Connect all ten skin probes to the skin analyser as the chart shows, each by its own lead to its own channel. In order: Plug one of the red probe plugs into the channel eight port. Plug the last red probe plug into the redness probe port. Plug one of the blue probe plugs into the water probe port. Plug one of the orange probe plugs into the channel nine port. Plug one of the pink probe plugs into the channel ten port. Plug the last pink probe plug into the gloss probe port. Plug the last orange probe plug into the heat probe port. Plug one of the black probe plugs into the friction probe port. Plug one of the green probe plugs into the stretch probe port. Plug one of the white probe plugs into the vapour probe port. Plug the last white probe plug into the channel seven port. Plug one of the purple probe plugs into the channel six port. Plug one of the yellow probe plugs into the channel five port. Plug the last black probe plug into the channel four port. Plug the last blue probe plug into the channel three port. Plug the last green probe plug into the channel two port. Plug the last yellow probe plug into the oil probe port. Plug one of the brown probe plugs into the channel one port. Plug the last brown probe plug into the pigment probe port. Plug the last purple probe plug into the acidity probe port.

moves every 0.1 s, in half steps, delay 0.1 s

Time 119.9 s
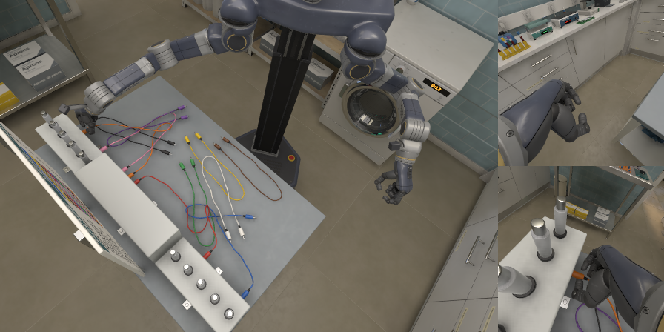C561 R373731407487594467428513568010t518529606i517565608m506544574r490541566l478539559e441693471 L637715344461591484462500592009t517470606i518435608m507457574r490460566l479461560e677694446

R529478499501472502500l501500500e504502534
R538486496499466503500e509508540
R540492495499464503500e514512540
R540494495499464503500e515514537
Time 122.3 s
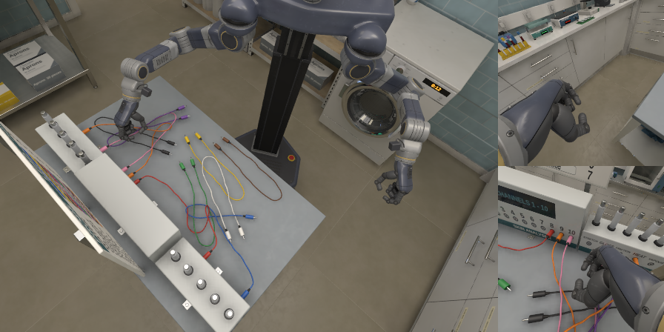C561 R424728398532591475433503426010t518530606i517565608m506544574r490540566l479539559e455701500 L637715344461591484462500592009t517470606i518435608m507457574r490460566l479461560e678694446

R541504493496464500500
R539506494496464500500
R538508496497466499500e495498494
R534508496497470499500
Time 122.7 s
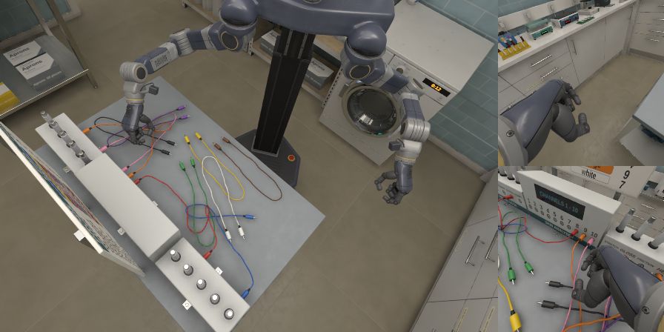C561 R433729397538591482456501410010t518530606i517565608m506544574r490540566l479539559e455701499 L637715344461591484462500592009t517470606i518435608m507457574r490460566l479461560e678694446

R525506496497476499500
R517504498499484498500
R509502500500492500500
hold
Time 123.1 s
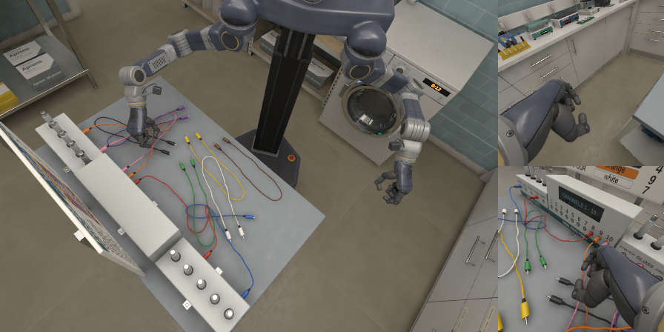C561 R437730396540591486468500405010t518530606i517565608m506544574r490540566l479539559e454702497 L637715344461591484462500592009t517470606i518435608m507457574r490460566l479461560e678694446

hold
hold
R504508500502500499500t500498500i500502500
R511518499504500498500
R520534495508500498500i500501500
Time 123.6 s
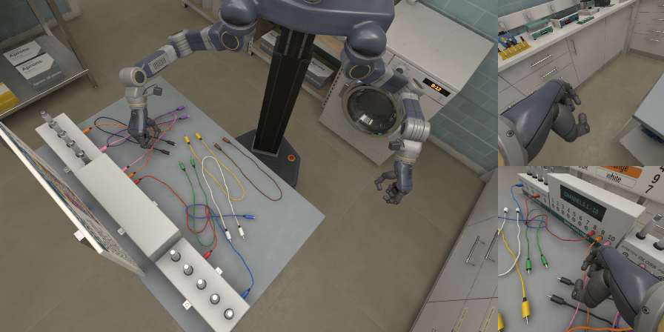C561 R438732396541591488468502405012t518528606i518566608m506544574r490540566l479539559e454702497 L637715344461591484462500592009t517470606i518435608m507457574r490460566l479461560e678694446

R528546493510500497500
R528552493510500497500e504510489
R521550494508500498500e503508492
R514540497505500497500
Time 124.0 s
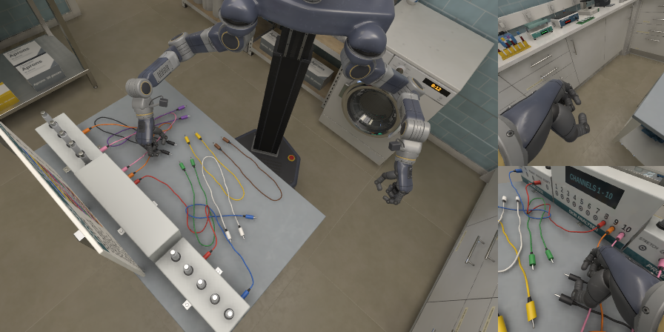C561 R443743394542590494468509406013t518528606i518566608m506544574r490540566l479539559e455705495 L637715344461591484462500592009t517470606i518435608m507457574r490460566l479461560e677694446

R506530499
R501520502
R501512502
hold
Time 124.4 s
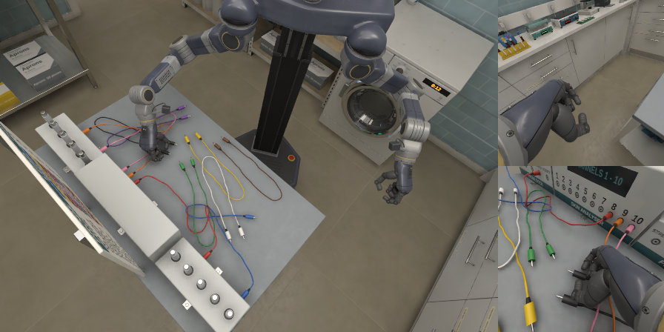C561 R444748394543590495468510406013t518528606i518566608m506544574r490540566l479539559e456706494 L637715344461591484462500592009t517470606i518435608m507457574r490460566l479461560e677694446

R500506504t499499500
R500504504
hold
hold
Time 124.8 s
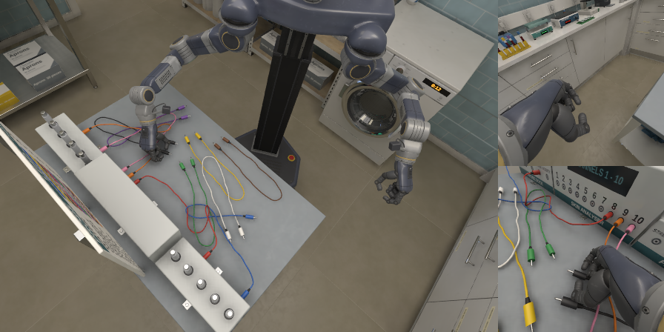C561 R444748394543590495468510406013t518527606i518566607m506544574r490540566l479539559e456707494 L637715344461590484462500592009t517470606i518435608m507457574r490460566l479461560e677694446

Rr499500501
Rt500504501i500497501
Ri500496501
Rt500504500i500496500r501500500
Rt500503499i500495500
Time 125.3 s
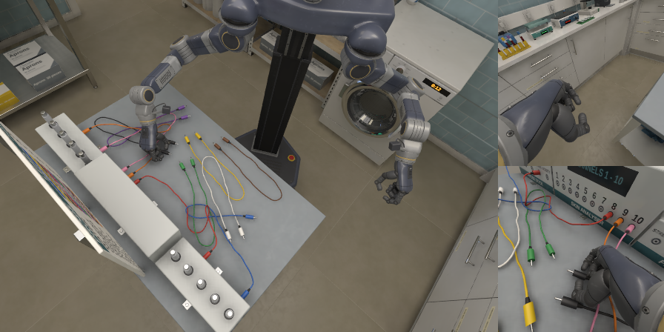C561 R444748394543590495468510406009t518530607i518564608m506544574r489540567l479539559e456707494 L637715344461590484462500592009t517470606i518435608m507457574r490460566l479461560e677694446

Ri500495500
Rt500502500
Rt500502500i501496500
Rt500500499i500498499
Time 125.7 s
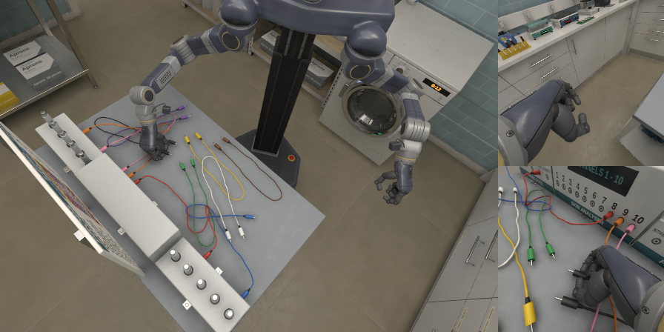C561 R444748394543590495468510406004t518532606i518559608m506544574r490540567l479539559e456707494 L637715344461590484462500592009t517470606i518435608m507457574r490460566l479461560e677694446

Rt500506497i501494497m500500498r500500497l500500498
Rt501511495i502489495m500500497
Rt501512494i502489494m500500497l501500497
R499494503t501512494i502489494m500500497r500500497
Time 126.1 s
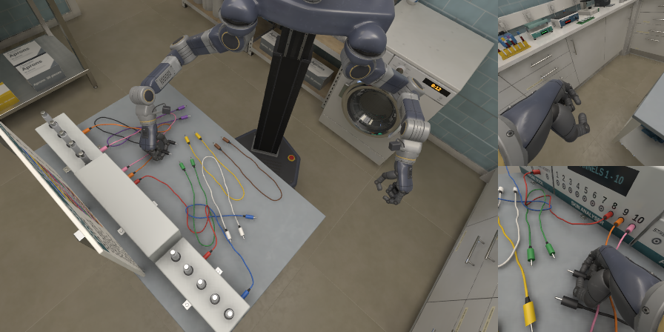C561 R444748394543590495468510406002t517534606i519557607m506544572r490541565l479539558e456707494 L637715344461591484462500592009t517470606i518435608m507457574r490460566l479461560e677694446

R501486502500502500500i502489494m500500497l501500498
R508476498500506500500t501510496i502490495m500500497r500500497l500500498
R516470492500514500500t501506497i501493497m500500497r500500497l500500498
R529468481500524500500t501505498i501494498m500500497l500500498
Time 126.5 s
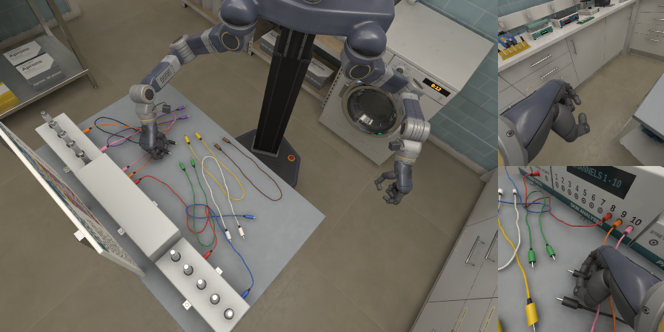C561 R445745393543590494465510407001t517534606i518557608m506544568r491540561l479539555e456706494 L637715344461591484462500592009t517470606i518435608m507457574r490460566l479461560e677694446

R537470472500530500500i501494497m500500497r500500497l500501498
R535472471500532500500t501506497i502493496m500500497l500501498e496502488
R526472471502534499500t501508497i502492496r499501497
R505466470499536498500t501509496i502491495m500501498l500501499
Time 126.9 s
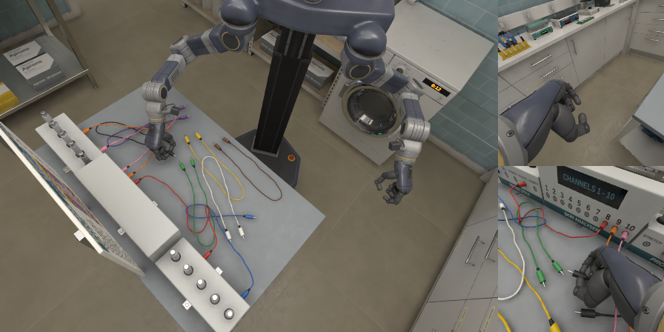C561 R452738387540590485445511417002t518534606i519557608m506544564r491540558l479540552e456707492 L637715344461591484462500592009t517470606i518435608m507457574r490460566l479461560e678694446

R487462471499538498500t501511495i501489494l500501499
R475464472500536500500t501512494i501488493r500501499
R469464475500534500500t501511495i501490495l500501499
R463468485500536500500t501509496i502491495r500502499
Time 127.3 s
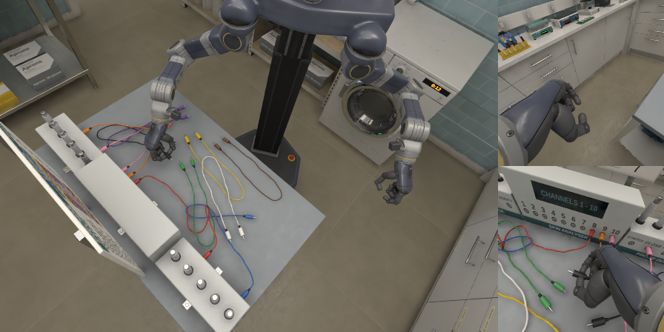C561 R449732381536590476427511433002t517534606i518557608m506545563r490541557l478541551e453707487 L637715344461591484462500592009t517470606i518435608m507457574r490460566l479461560e678694446

R459472494500538500500t501506497i501494497e484488477
R457482508500536500500e488490490
R455490523500534500500e498498501
R453494531500534500500e505502506
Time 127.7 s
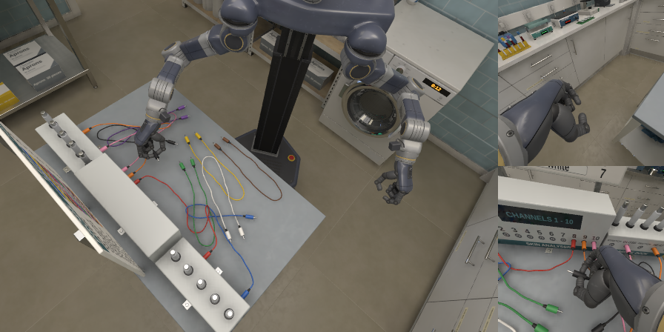C561 R439726379527590466410511458002t517534606i518557608m506545563r490543556l478542551e450705482 L637715344461591484462500592009t517470606i518435608m507457574r490460566l479461560e678694446

R449494532500536500500e505502506
R447494533501538497500e502502504
R447494533501538497500e501500502
R449496532500536500500e500498500
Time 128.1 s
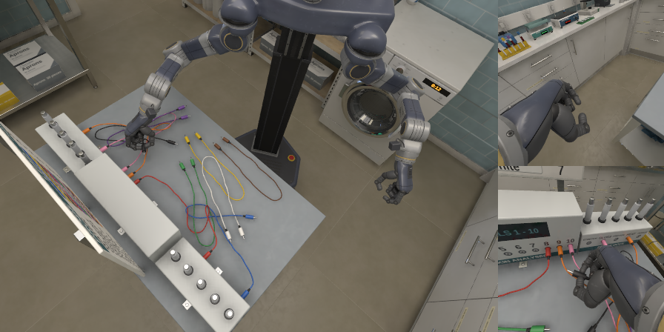C561 R427725386518590460402513484002t518534606i518557608m506545563r490543556l478542551e451705484 L637715344461591484462500592009t517470606i518435608m507457574r490460566l479461560e677694446

R451496532501534502500e498498501
R451498532500534500500e496498497
R450500530500536500500
R452506529500536500500
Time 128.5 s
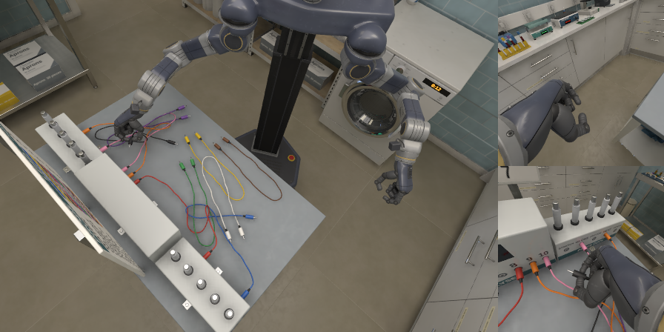C561 R417724391508590457401513507002t518534606i518557608m506545563r490543556l478542551e451705484 L637715344461591484462500592009t517470606i518435608m507457574r490460566l479461560e677694446

R454510528500534500500
R452514529500536500500
R449514528500538500500e494496488
R451514527500536500500e491492487
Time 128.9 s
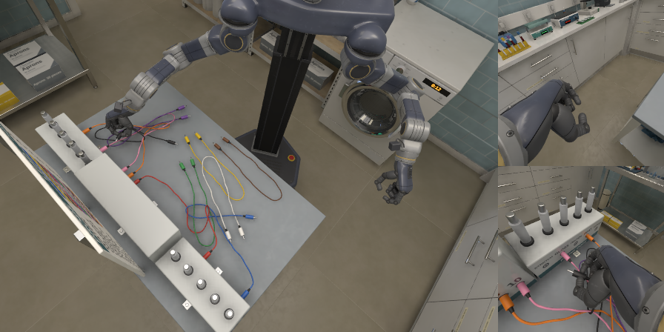C561 R406726397497590456407513534002t518534606i518557608m506545563r490543556l478542551e451706482 L637715344461591484462500592009t517470606i518435608m507457574r490460566l479461560e678694446

R453514526500534500500e493494486
R454516524500534500500
R455518523500532500500
R465522515500524500500
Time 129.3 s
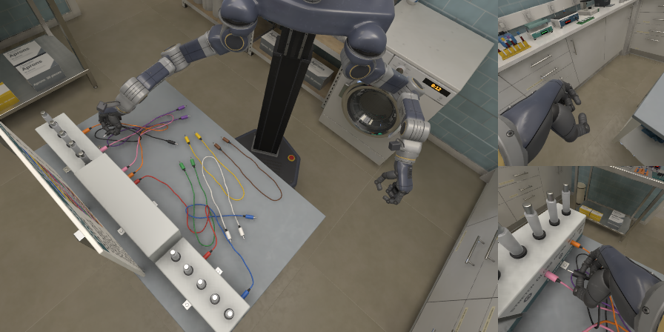C561 R393730403484590459421514560002t518534606i518557608m506545563r490543556l478542551e449705478 L637715344461591484462500592009t517470606i518435608m507457574r490460566l479461560e677694446

R476524506500516500500
R486522498
R496516496
R499508498t499506497
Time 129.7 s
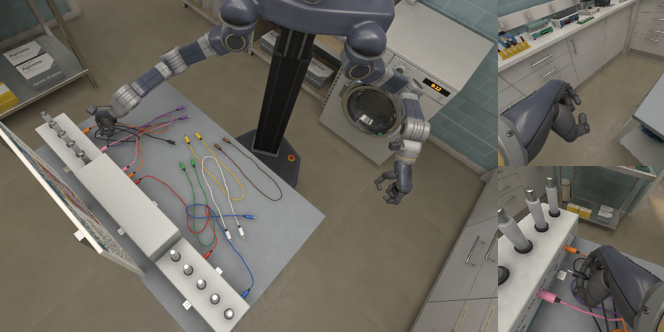C561 R388735404481590461428514568002t518534606i518557608m506545563r490543556l478542551e450706475 L637715344461591484462500592009t517470606i518435608m507457574r490460566l479461560e677694446

hold
R501500502
hold
hold
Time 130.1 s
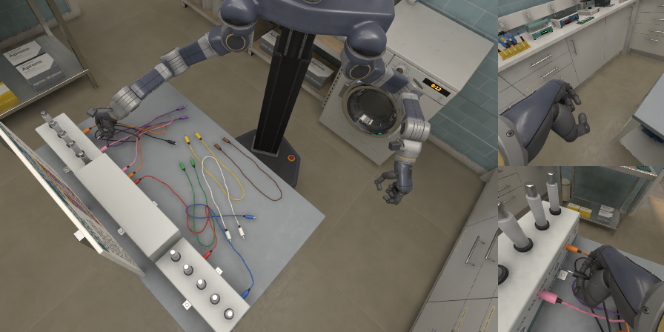C561 R388736404481590461427514567002t517534606i518557608m506545563r490543556l478542551e450706475 L637715344461591484462500592009t517470606i518435608m507457574r490460566l479461560e677694446

R501498502
hold
hold
hold
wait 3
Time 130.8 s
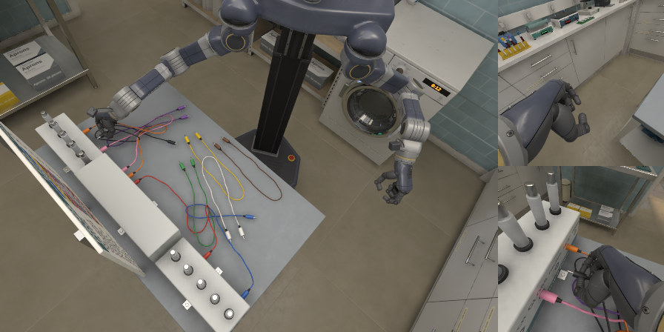C561 R388736404481590461427514567002t517534606i518557608m506545563r490543556l478542551e450706475 L637715344461591484462500592009t517470606i518435608m507457574r490460566l479461560e677694446

hold
R492498493504504496500
R484496486507508492500
R484494481506506495500
R486496485t500506498i501493496
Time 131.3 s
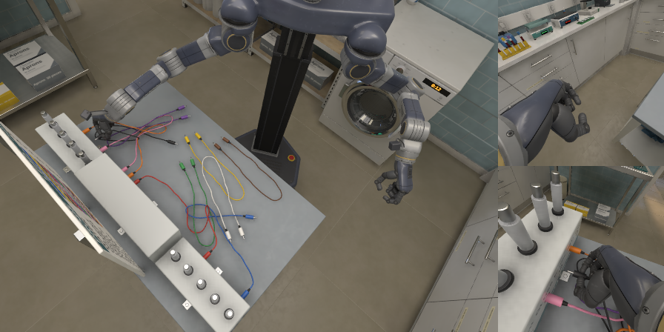C561 R386736402482592464430514570002t517534606i518557608m506545563r490543556l478542551e447704471 L637715344461591484462500592009t517470606i518435608m507457574r490460566l479461560e677694446

R490498489e489486488
R492498493
R493498495500502500500
R495498494500504500500
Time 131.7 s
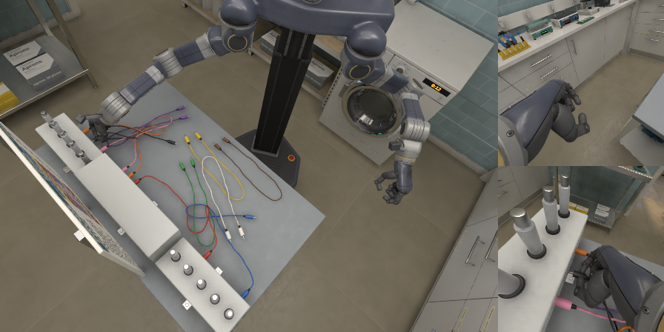C561 R384736399483592465431514571002t516534606i518557608m506545563r490543556l478542551e445701467 L637715344461591484462500592009t517470606i518435608m507457574r490460566l479461560e677694446

R496498496
Rt502507497i502492495
Rt502508496i502491494
Rt502510496i502490494
